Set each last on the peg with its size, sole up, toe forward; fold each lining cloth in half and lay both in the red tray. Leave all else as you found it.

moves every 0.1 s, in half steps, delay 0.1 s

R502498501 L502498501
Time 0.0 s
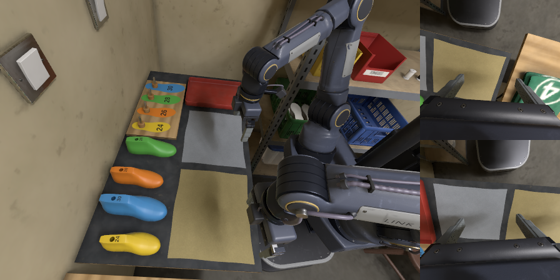C551 R533625364500600500513500401110e595542406 L536625282500600500513500401110e609543264

R502494501 L502494501
R502482501e498484499 L502482501e498484499
R502468501e498466499 L502466501e498466499
R502452501e498454499 L502452501e500454500
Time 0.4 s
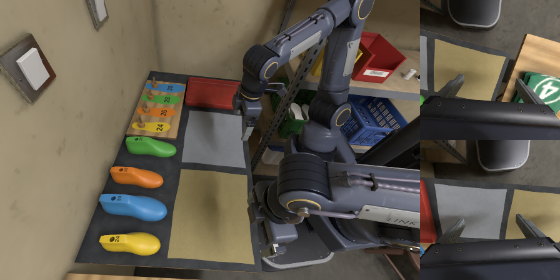C551 R533622364500600500513500401110e595541406 L536622282500600500513500401110e609543264

R502444501e502454501 L502444501e502454501
R502444501e502456501 L502446501e502456501
R502454501e500458500 L502454501e500458500
R502458501e498460499 L502458501e497460501
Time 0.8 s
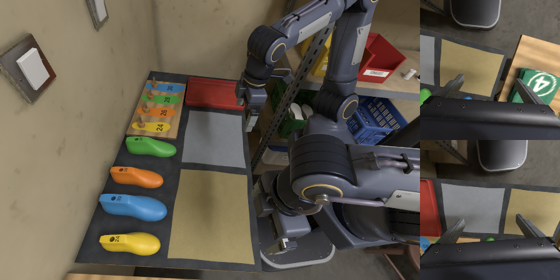C551 R533612364500600500513500401110e595532406 L536611282500600500513500401110e609533264

R502460501e498458499 L500460500e497458501
R502460501e498458499 L502460501e498458499
R502458501e498456499 L502458501e498458499
R502462501e496458499 L503462499e498458499
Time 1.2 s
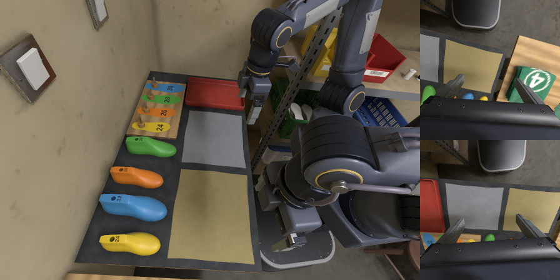C551 R533603364500600500513500401110e595523406 L536603282500600500513500401110e609524264

R502476501e494466498 L503476499e496466501
hold
L502498501
hold
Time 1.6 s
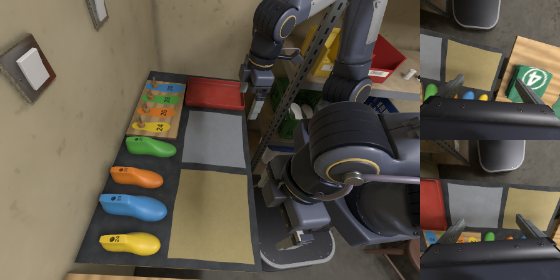C551 R533599364500600500513500401110e594516406 L536599282500600500513500401110e609517264

hold
hold
B503499498
B513495492
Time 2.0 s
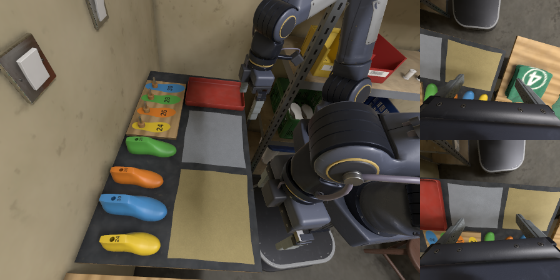C551 R533599364500600500513500401110e595516406 L536599282500600500513500401110e609518264

B527489484
R495502503 B540484476
B549481470
B553479467
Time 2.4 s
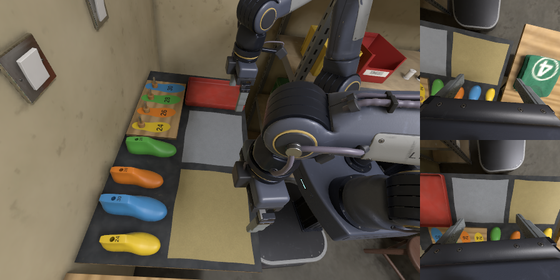C551 R522599373500600500508500400110e587516411 L520599291500600500508500400110e595518268

B553478467
B546481471
B535486478
B521492487
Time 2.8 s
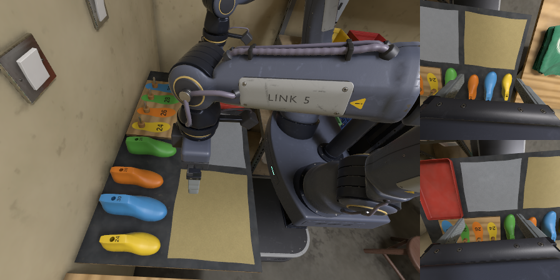C551 R503600390501600500499500400110e572516422 L494599309500600500499500400110e567518279

hold
hold
hold
hold
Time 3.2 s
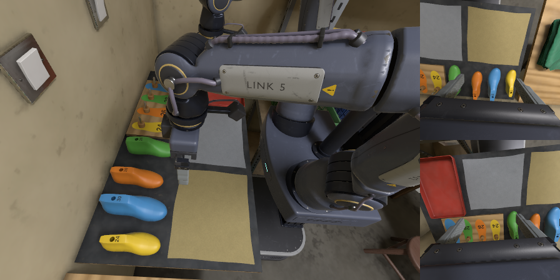C551 R501599392500600500497500400110e569516425 L492598311500600500497500400110e561517282

hold
hold
hold
R495504490487502502460 L486514485499500502460
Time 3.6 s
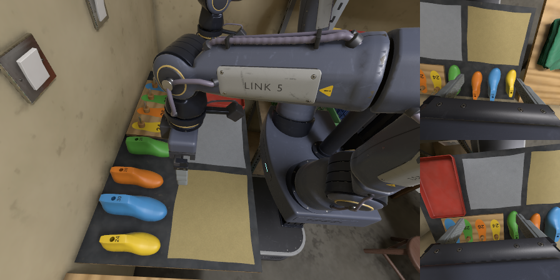C551 R501599392500600500497500400110e568516424 L491599311500600500497500400110e560518282

R483512480472502504460 L467532471501498504460
R471518472459504504460 L449550457500498506460
R467520466450504505500 L441560448500498508467
R464520461443504507463 L434566442500498508500
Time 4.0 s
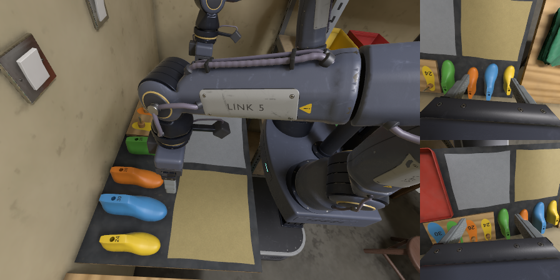C551 R496602388498598478495478403096e567517426 L483607305497600500498500400080e556519282

R464518461443504507500 L434562442500498508500
R461518463443506507500 L435564440500498508500
R461516465443506507500 L434564444501498511500
R465514466443506507500 L434562444501496511500
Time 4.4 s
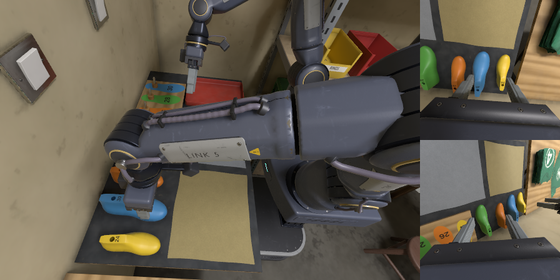C551 R488607380492581442494442419066e561521432 L469620293492600500500500400069e544526280

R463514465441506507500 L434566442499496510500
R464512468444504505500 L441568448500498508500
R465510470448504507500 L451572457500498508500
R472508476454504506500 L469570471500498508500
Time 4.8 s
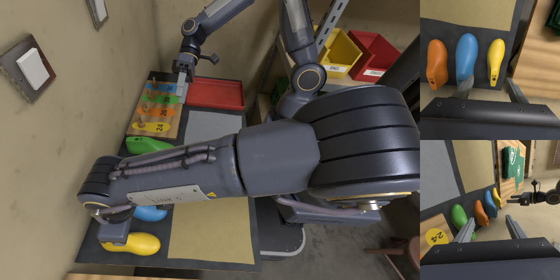C551 R480610373487551415495414449066e550532441 L455635281486599500502500400069e533536277

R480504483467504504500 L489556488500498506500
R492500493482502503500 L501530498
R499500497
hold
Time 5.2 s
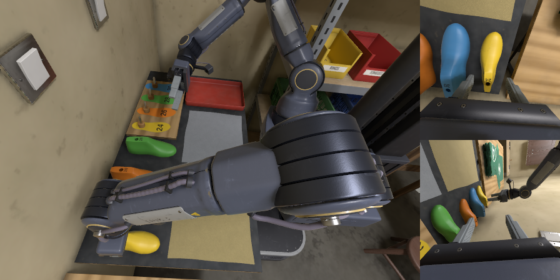C551 R476611370484533407497406467066e543542448 L452645279483599500503500400069e527542276

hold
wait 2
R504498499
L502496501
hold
